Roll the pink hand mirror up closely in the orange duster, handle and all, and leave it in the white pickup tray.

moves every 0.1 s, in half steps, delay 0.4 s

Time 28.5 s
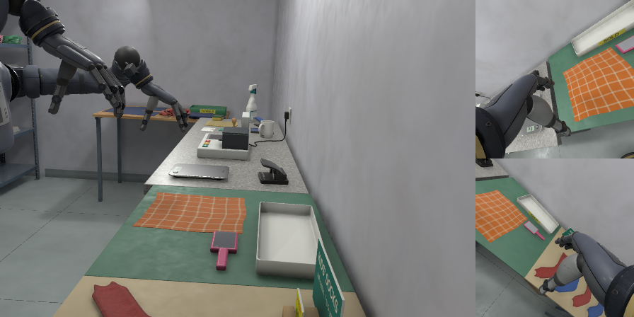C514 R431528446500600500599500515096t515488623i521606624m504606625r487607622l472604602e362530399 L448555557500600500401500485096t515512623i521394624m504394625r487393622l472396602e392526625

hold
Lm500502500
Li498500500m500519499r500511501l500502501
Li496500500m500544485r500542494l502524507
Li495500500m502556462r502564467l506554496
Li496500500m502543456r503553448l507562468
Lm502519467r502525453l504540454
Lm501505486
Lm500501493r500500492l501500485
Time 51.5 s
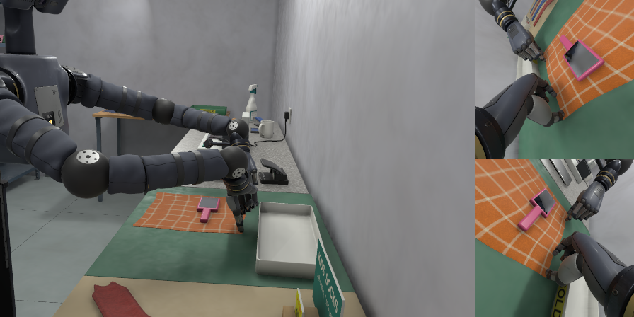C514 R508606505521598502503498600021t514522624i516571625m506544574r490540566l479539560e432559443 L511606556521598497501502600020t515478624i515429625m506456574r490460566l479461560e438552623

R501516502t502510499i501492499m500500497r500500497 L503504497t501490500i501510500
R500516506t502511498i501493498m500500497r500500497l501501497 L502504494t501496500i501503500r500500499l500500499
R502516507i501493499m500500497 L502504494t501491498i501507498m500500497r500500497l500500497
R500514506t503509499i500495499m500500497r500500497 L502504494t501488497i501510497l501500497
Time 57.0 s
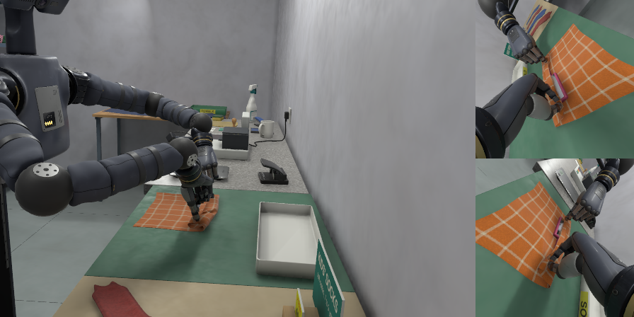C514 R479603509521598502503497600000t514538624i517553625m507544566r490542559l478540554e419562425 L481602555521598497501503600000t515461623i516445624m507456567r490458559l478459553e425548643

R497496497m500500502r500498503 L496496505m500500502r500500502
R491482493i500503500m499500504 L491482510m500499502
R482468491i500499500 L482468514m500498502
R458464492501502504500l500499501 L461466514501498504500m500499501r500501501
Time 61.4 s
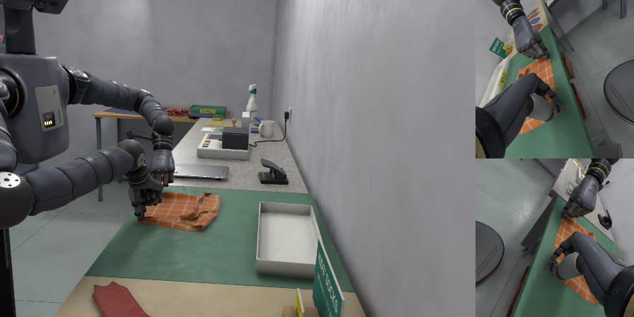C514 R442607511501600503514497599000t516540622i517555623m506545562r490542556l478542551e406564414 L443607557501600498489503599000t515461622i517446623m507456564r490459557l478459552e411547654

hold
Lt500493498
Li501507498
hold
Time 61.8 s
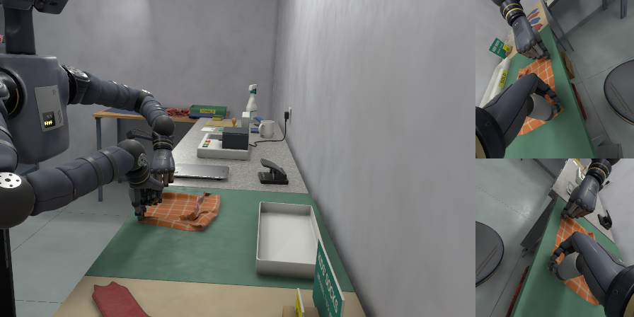C514 R442607511501600503514497599000t516540622i517554623m506545562r490543556l478542551e406564415 L444607557501600498489502599000t516461623i517446624m507455563r490458556l478458551e412548654

Lt500492498
L502502501
R506492500 L508482500i501507497
R515466498 L518456501t500491497i501508497
R534434497i500496499 L535430500
R551416496 L550416500
R568418494t500505499 L567420498e532468484
R583430494i501495499 L582432496
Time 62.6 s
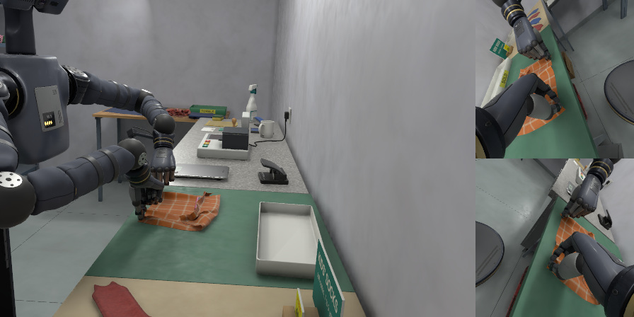C514 R443605511500600502514498599000t516540622i517555623m506545562r490543556l478542551e407564415 L445604557501600498489503599000t516460623i517446624m507455563r490457556l478458551e412547654

R593448493 L595448496
R602464493t501506498i501494498 L602464493
R606482492i501494498e546480542 L605484494
R608498493 L607498495
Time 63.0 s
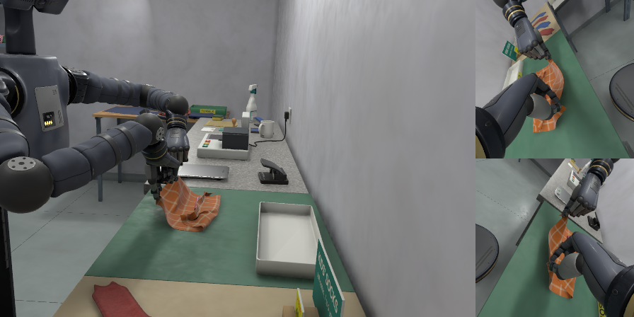C514 R455589510501600503514497599000t515540622i516555624m506545562r490543556l478542551e414558417 L457587557501600497488503599000t515460623i516446624m507455563r490457556l478458551e417542652

R604520492 L605518494e545506444
R597540494t500507498 L599538495e542512441
R585558495 L584558497e532524445
R568568496 L566568496e525532449
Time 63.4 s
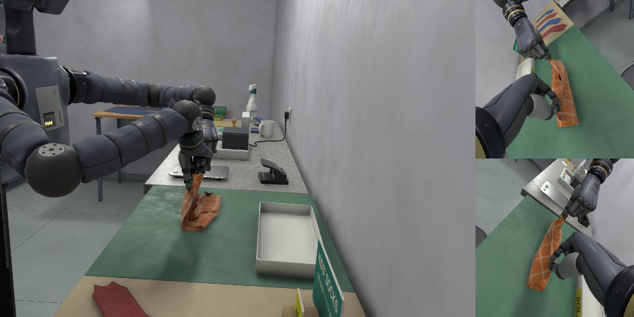C514 R477582509500600503514497599000t516540623i517554624m506545562r490543556l478542551e424553426 L478581556500600497489503599000t515460623i516446624m507455563r490457556l478458551e427540643

R545568496 L544568498e517526461
R528560497i501493498 L529560500
R515554498 L518552501
R511548499 L511548499
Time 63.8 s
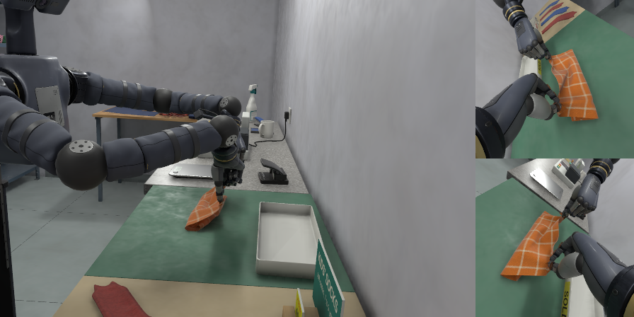C514 R496592509500600503514497599000t516540623i517554624m506545562r490543556l478542551e431553438 L498590555500600497489503599000t515460623i516446624m507455563r490457556l478458551e436543631

R506532500t501508497i501493497 L506532500
hold
hold
Ri501492497
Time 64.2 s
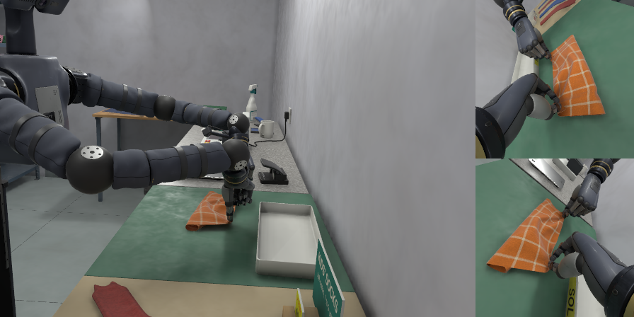C514 R502604508500600503514497599000t516540623i517554624m506545562r490543556l478542551e433557445 L504602555500600497489503599000t515460623i516446624m507455563r490457556l478458551e439548624

R501504498
Rt500503499i500497499m500500502r500500501l501499501 Lt501496498i501504498m500500502r500501501l501501501
R499504496t500492501i499507501m500497504r500497503l501498504 L499500502t500507500i499493500m499501505r500502504l501502505
R500504494t499483501i498516501m500499509r500498506l500499505 L501500504t500516501i499483501m499500507r500501506l501502507
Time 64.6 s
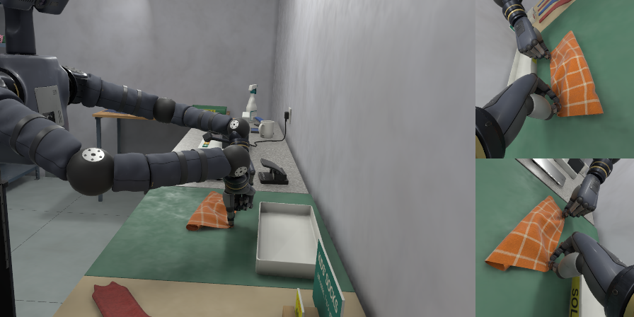C514 R503606508501600503514497599000t516540623i517554624m506545563r490543556l478542551e433559446 L505605555501600498489503599000t515460623i516446624m507455563r490457556l478458551e439550623

Rt499480502i498518501m500499506r500498509l501498507 L501502504t499518501i498482501m499501508r500502508l500501504
R500502494t499481502i498517501m500500504l500499505 L501500504i499487501
R500498492t500483501i499512500m500500502 L501496504m500501504l500500502
R501482488t500487500i500506500m500500502l500500502 L503480505t500502500m500500502r500500502
R501460488t500491500i500499500m500501503l500500501 L502460507
R497448495500508500500t500499500i501496500 L500446515m500500501
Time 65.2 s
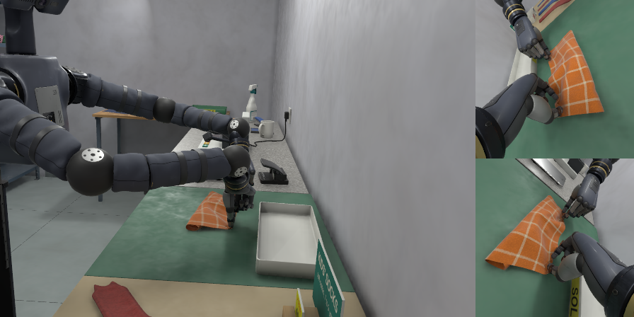C514 R503606508501600503514497599008t515531623i516566625m506543570r490540562l478540556e433559446 L505605556501600498488503599013t515473624i516433625m506456570r490459562l479460557e439550623

R492452508500518500500t500505500i500496500 L493442523l501501501
R485468523500534500500t500507500m500500501e490490470 L483446547
R481486538500550500500e486496469 L468454568
R476498547500558500500t500503500 L460458582
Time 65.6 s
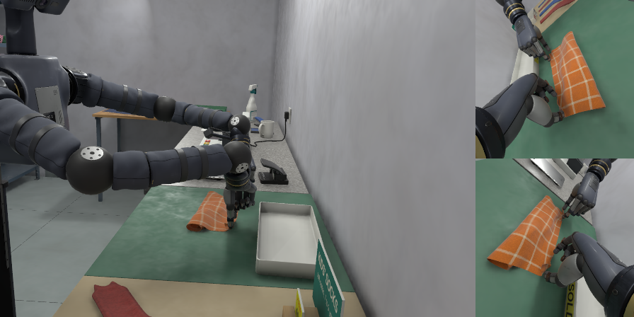C514 R503602506500600503514497599030t515515624i515576625m506543572r490540566l479539560e433557444 L505601557501600498488502599022t515479624i515428625m506456574r490460566l478460559e439549624

R473498551500562500500 L457458586e451474571
R473498551502562501500 L458460584
R476498549502562501500 L461460578499500502500
R476502549499562502500 L470468562
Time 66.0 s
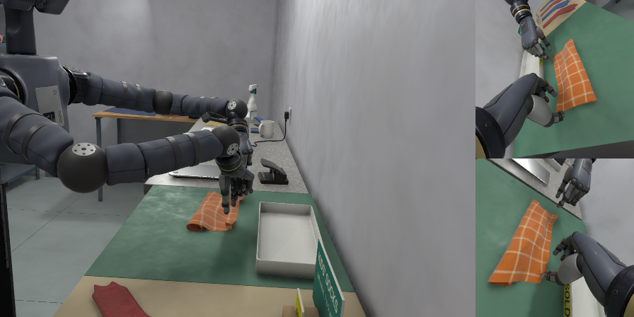C514 R501595510501600502537498593023t515520624i515573625m506543574r490540566l478539560e431555438 L501590566501600498488502599022t515479624i515427625m506457574r490460566l479461560e434544633

R476500549499562502500 L479480544
R476500549500562500500 L489490524
R478500548500562500500 L496496507
R479500546500558500500
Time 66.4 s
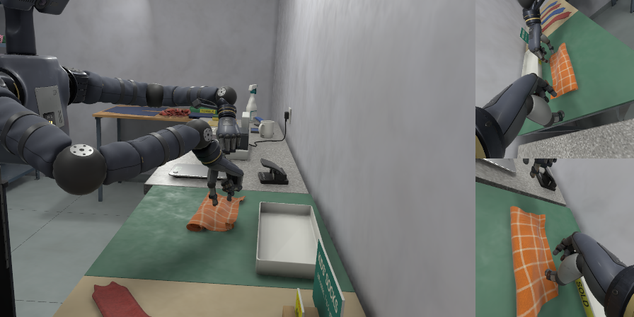C514 R495595521502600502574498568022t515521624i515573625m506543574r490540566l478539560e431556438 L492581584501600497488503599022t515479624i515427625m506457574r490460566l479461560e423539647

R478500542500554500500
R483500532500542500500
R490498522500526500500e509498540
R495500509499512502500
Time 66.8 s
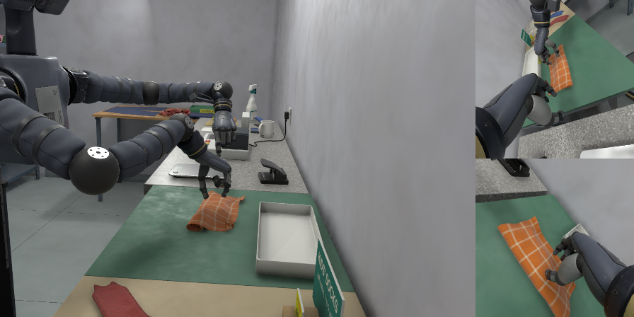C514 R489595531502600501596498529022t515521624i515573625m506543574r490540566l478539560e434559449 L489578590501600497488503599022t515479624i515427625m506457574r490460566l479461560e419538650

hold
R501500498500502500500
hold
hold
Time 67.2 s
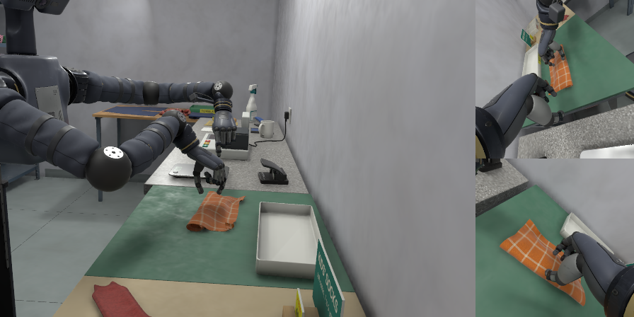C514 R486595538502600500600498498022t515521624i515573625m506543574r490540566l478539560e436561461 L489578590500600497488503599022t515479624i515427625m506457574r490460566l479461560e420538650

hold
Rt500498501i500503501m500500503
R498500499t500489502i502512502m499500515
Rt500477501i505524501m498517538
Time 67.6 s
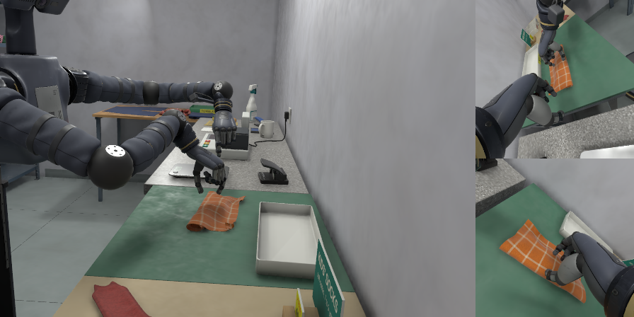C514 R486595538502600500600498495022t515521624i515573625m506543574r490540566l478539560e437561462 L489578590500600497488503599022t515479624i515427625m506457574r490460566l479461560e420538650

Rt500475499i508528498m497545547
Rt500477497i506520497m501556535
Ri504511497m502547514
Ri502504499m502526501
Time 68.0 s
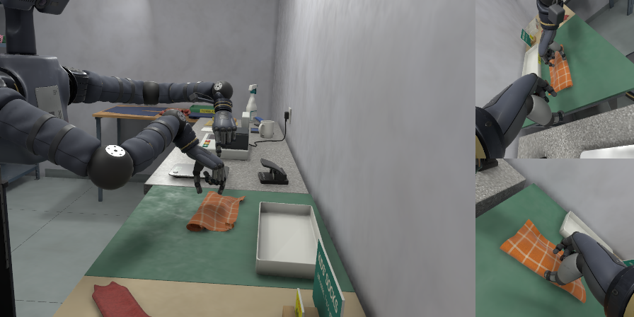C514 R486595538502600500600498496031t515515626i516580627m506542583r490540566l478539560e437561462 L489578590500600497488503599022t515479624i515427625m506457574r490460566l479461560e420538650

hold
hold
R508510494500506500500t500502501i500494502m500498500
R515522490500512500500t500504501i500495501m500495500
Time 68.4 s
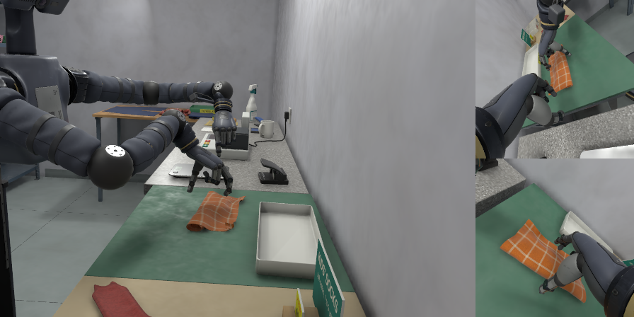C514 R486595538502600500600498496096t515489623i523605624m506600626r490540566l478539560e437561462 L489578590500600497488503599022t515479624i515427625m506457574r490460566l479461560e420538650

R512532493499510502500i500496501
R505538497t500506501i500496500m500495500
R500540500t500502501i500499500m500499500
R498536499t500506502i500497501m500498501r500500499l500500499
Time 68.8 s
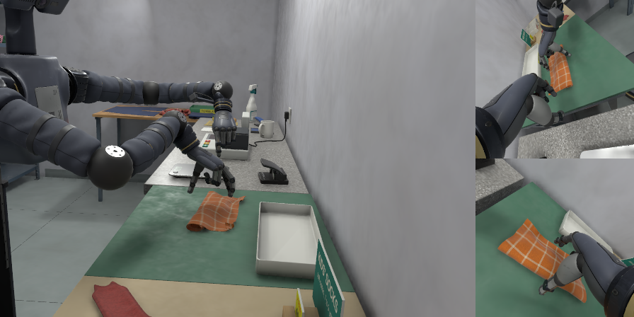C514 R487597537502600500600498493096t515489623i524604625m506605625r490540566l478539560e437561462 L489578590500600497488503599022t515479624i515427625m506457574r490460566l479461560e420538650

R498520499t500501500i500501500m500499500r499500500l501500500
Rt500502500i500498500m500497500r500500499l501500499
R500500500t500505501i500496500m500495500r500501498l500500498
R500500500t500500499i500499500m500499500r500500501l500500501
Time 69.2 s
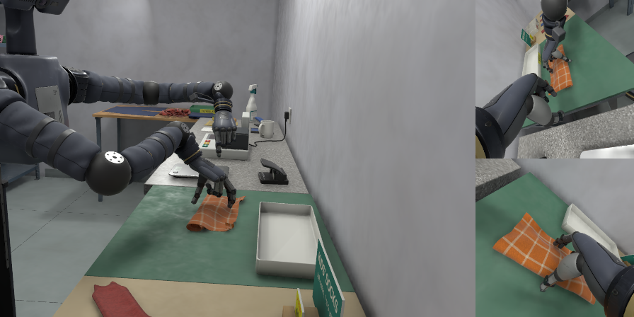C514 R488604537501600500599499490091t515494625i524599626m506600625r490540566l478539560e435565463 L489578590500600497488503599022t515479624i515427625m506457574r490460566l479461560e420538650

Rt500501500m500499500r500500501l500500501
Rt500498499i500499500
Rt500507499i500490499m500491499
Rt500509500m500488500
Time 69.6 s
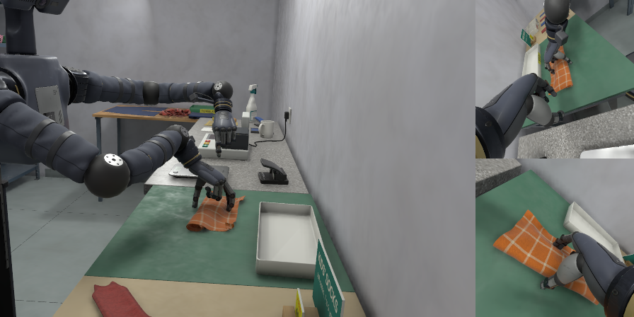C514 R488606537501600500599499490083t515498626i524596626m506596626r490540564l479539558e435566463 L489578590500600497488503599022t515479624i515427625m506457574r490460566l479461560e420538650

Rt500509499i500491499m500488500
Rt500510499i500488500m500488500
Rt500510500i500494501m500495500
Rt500510500i500494500m500495500
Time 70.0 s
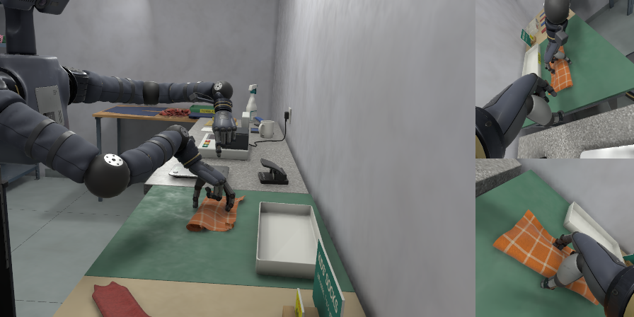C514 R488606537501600500599499490075t515501625i524591626m506592625r490540566l479539560e435566463 L489578590500600497488503599022t515479624i515427625m506457574r490460566l479461560e420538650

Rt500502500i500499500m500499500
Rt500510500i500495500m500495499r500500499l500500499
Rt501518499i499491499m500491498r500500497l500500497
Rt501523498i499489499m500489498l501500497
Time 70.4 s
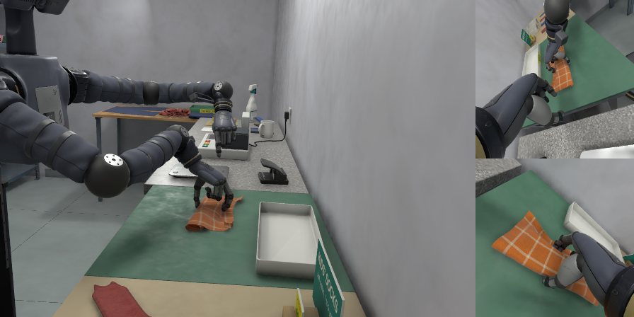C514 R488606537501600500599499490062t515506624i524584626m506583626r490540566l479539560e435566463 L489578590500600497488503599022t515479624i515427625m506457574r490460566l479461560e420538650

Rr500500497
Rm500489498r500500497l501501498
Ri499489499l501500498
Rr500500497l500500498
Rt501523498r500500497l500500498
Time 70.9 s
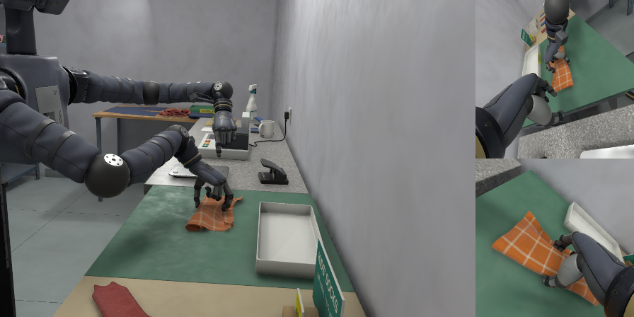C514 R488606537501600500599499490062t515506624i524583625m506583625r490540563l479539557e435566463 L489578590500600497488503599022t515479624i515427625m506457574r490460566l479461560e420538650

R500484500l500500498
R501462498r500501498l500501498e509478496
R512454480r500501498l500501498
R528462454500498500500
R540474430r499501499l500501499
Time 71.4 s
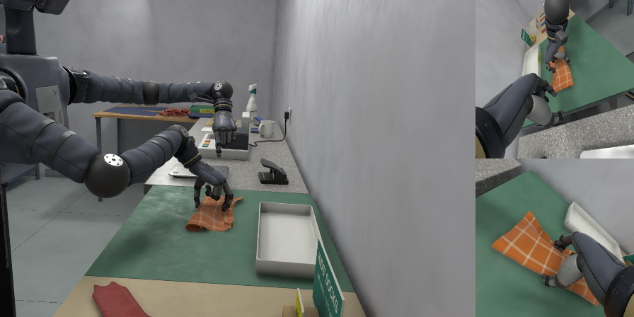C514 R488606537501600500599499490061t515507624i524583625m506583625r490540559l479540554e435566463 L489578590500600497488503599022t515479624i515427625m506457574r490460566l479461560e420538650

R548484418500498500500l500501499
R551490415500496500500r499501499
R549490416r500502499e489482445
R540490430501498498500
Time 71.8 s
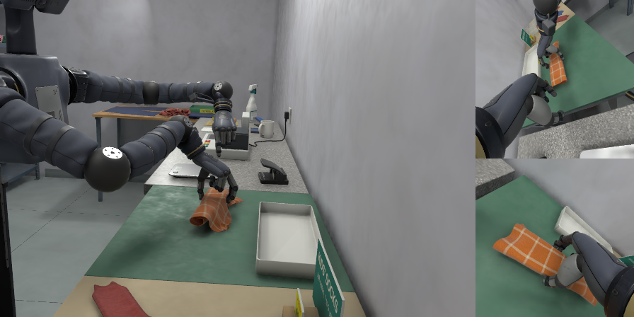C514 R492598531501600500600499490061t515506624i524583625m506583625r491541557l479541552e436561460 L489578590500600497488503599022t515479624i515427625m506457574r490460566l479461560e420538650

R529494450
R516496473500498500500
hold
hold
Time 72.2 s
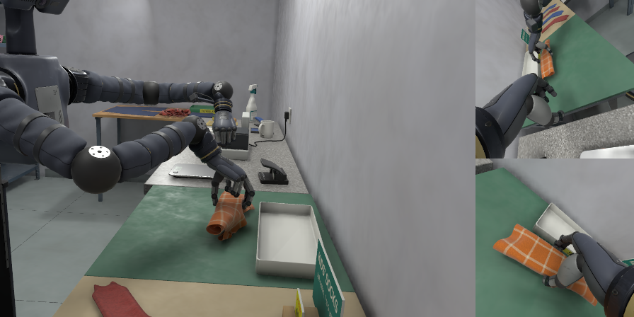C514 R503596513501600500600499492061t515507624i524583625m506583625r490542556l478542551e434558448 L489578590500600497488503599022t515479624i515427625m506457574r490460566l479461560e420538650

hold
hold
hold
R520500489
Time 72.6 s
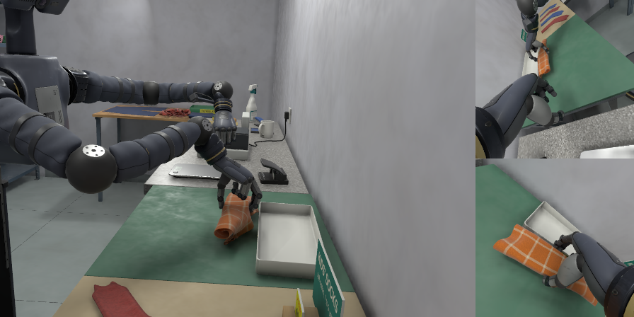C514 R506595508501600500600499493061t515506624i524583625m506583625r490543556l478542551e433557444 L489578590500600497488503599022t515479624i515427625m506457574r490460566l479461560e420538650

R542500477
R564500466
R575500461
R581500456
R578500458
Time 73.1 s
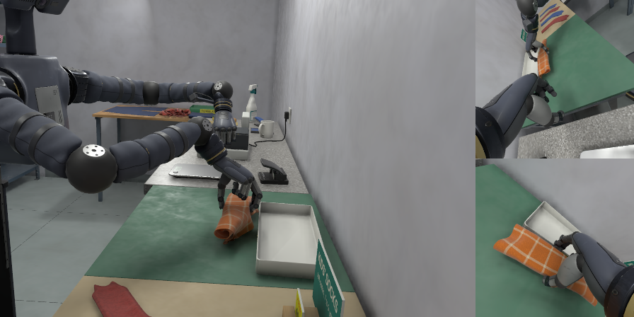C514 R507595508501600500600499493061t515506624i524583625m506583625r490543556l478542551e433557445 L489578590500600497488503599022t515479624i515427625m506457574r490460566l479461560e420538650

R568508465
R555516476
R541526489
R530532496
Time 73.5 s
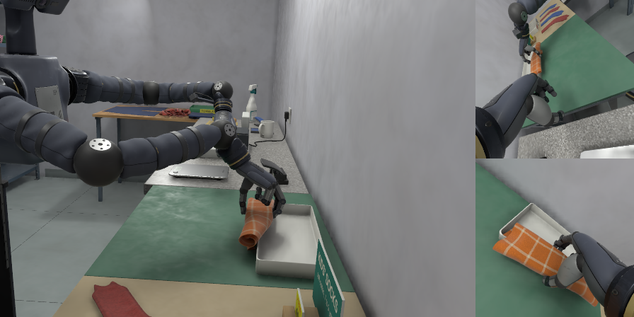C514 R522595500500600500600500493061t515506624i524583625m506583625r490543556l478542551e436554449 L489578590500600497488503599022t515479624i515427625m506457574r490460566l479461560e420538650

R523534498
R521530498
R513518497
R504506499
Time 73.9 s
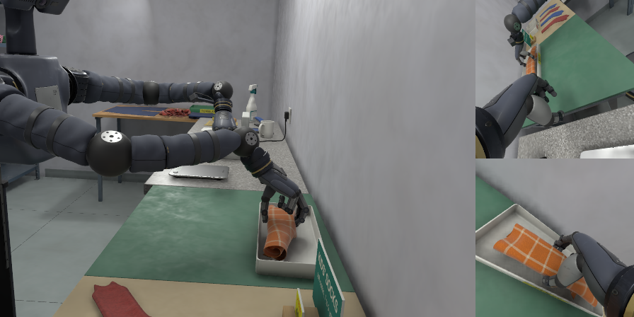C514 R535599495500600500600500493061t515506624i524583625m506583625r490543556l478542551e439552457 L489578590500600497488503599022t515479624i515427625m506457574r490460566l479461560e420538650

hold
hold
L500500500
Rt501521498i499491499m500491498r500500501l500500501
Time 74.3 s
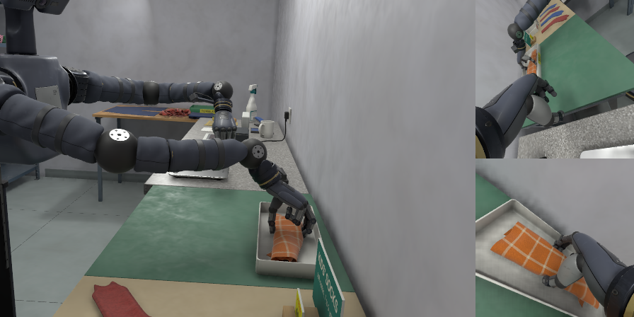C514 R539605494501600500600499493061t515506624i524583625m506583625r490543556l478542551e440552464 L489578590500600497488503599022t515479624i515427625m506457574r490460566l479461560e420538650

Rt501510500i500499500m500499499r500498503l501498502
Rt500498500i500507500m500507500r500499505l500499504
Rt500494500i500510500m500510500r500498505l500498505
Rt500492500i500509500m500510500r500499504l500499504
Rt500494500i500505500m500505500r500500502l500500502
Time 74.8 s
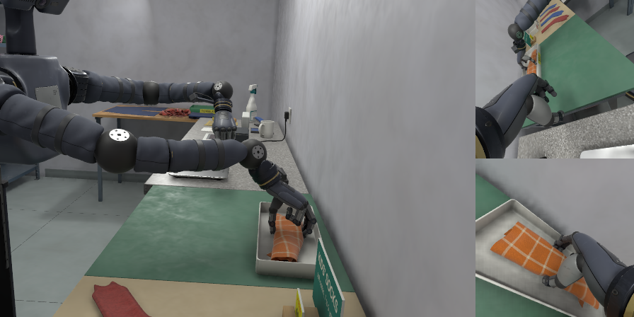C514 R539605494501600500600499493062t515506624i524583625m506583625r490543556l478542551e440552464 L489578590500600497488503599022t515479624i515427625m506457574r490460566l479461560e420538650

Rt500498500i500501500r500500502l501500502
Rr500500502
R500486500t500501500r500500502
R500464500r500500502l500500502
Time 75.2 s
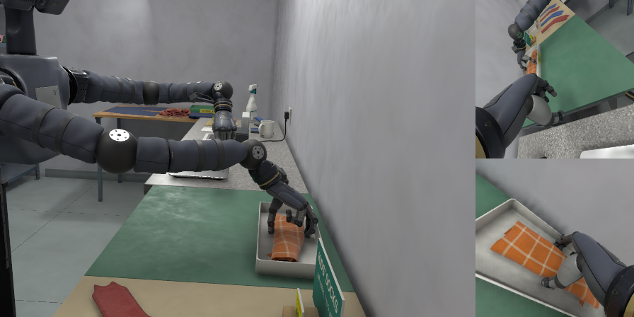C514 R539605494501600500600499493077t515501625i524593625m506593625r490540562l478539556e440552464 L489578590500600497488503599022t515479624i515427625m506457574r490460566l479461560e420538650

R498442499e507472483
R492430498e503468474
R476430491
R450440484
R426450475
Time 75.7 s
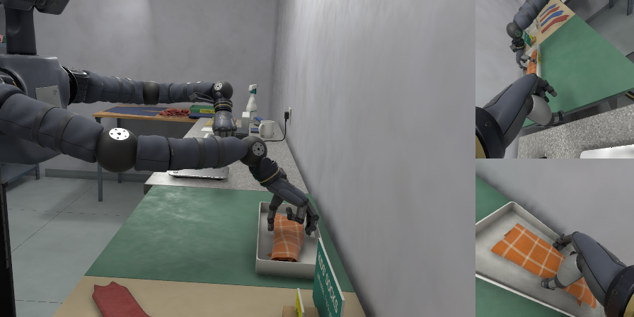C514 R539602494501600500600499493078t515500624i524593625m506594625r490541565l479539558e440551463 L489578590500600497488503599022t515479624i515427625m506457574r490460566l479461560e420538650

R411458469
R405464467e459502409
R405466469e457496417
R418472475
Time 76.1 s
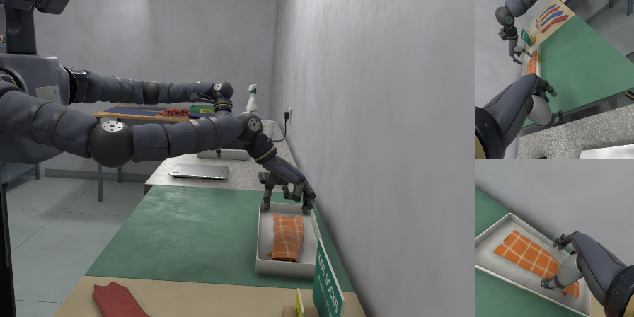C514 R534588493502600500600498493078t515500624i524593625m506594625r490541565l478539560e439547453 L489578590500600497488503599022t515479624i515427625m506457574r490460566l479461560e420538650

R440478483
R465488490
R487496494
R498500499
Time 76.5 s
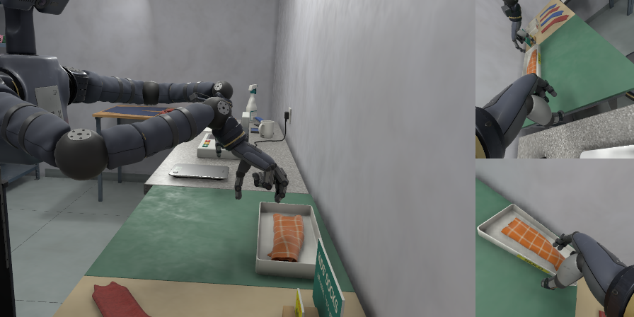C514 R515579486502600500600498493078t515500624i524593625m506594625r490541565l478539560e431548434 L489578590500600497488503599022t515479624i515427625m506457574r490460566l479461560e420538650

R500500500
hold
hold
hold
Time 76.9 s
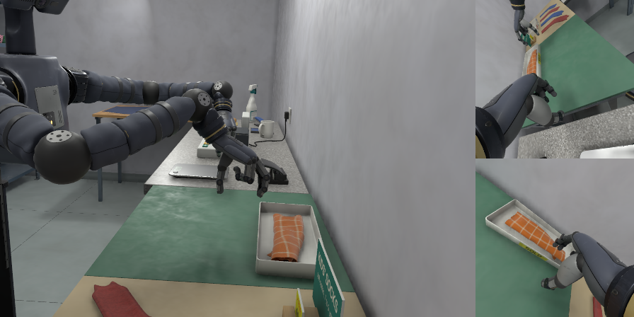C514 R506576483502600500600498493078t515500624i524593625m506594625r490541565l478539560e427548427 L489578590500600497488503599022t515479624i515427625m506457574r490460566l479461560e420538650

hold
hold
hold
hold
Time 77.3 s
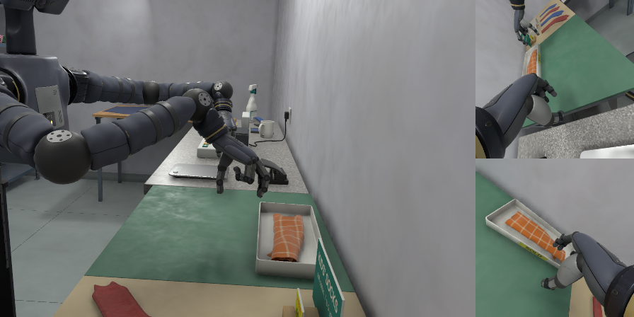C514 R506576483501600500600499493078t515500624i524593625m506594625r490541565l478539560e427547427 L489578590500600497488503599022t515479624i515427625m506457574r490460566l479461560e420538650

hold
hold
hold
hold
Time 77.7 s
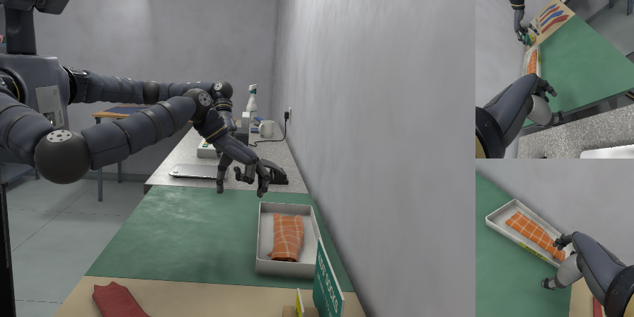C514 R506576483501600500600499493078t515500624i524593625m506594625r490541565l478539560e427547427 L489578590500600497488503599022t515479624i515427625m506457574r490460566l479461560e420538650

done
